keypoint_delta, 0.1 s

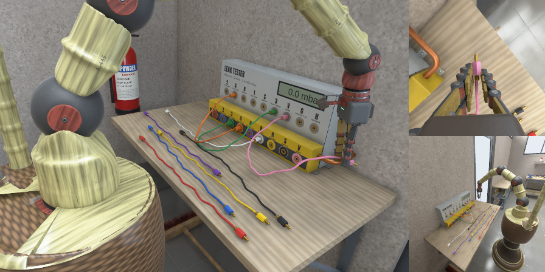R 420 390 699, 10 99 -1, -9 0 -100, 14. Base. Camera 527, 2 43 90, 100 -4 0

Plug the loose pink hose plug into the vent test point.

R456479532506499491513499519 B500500500
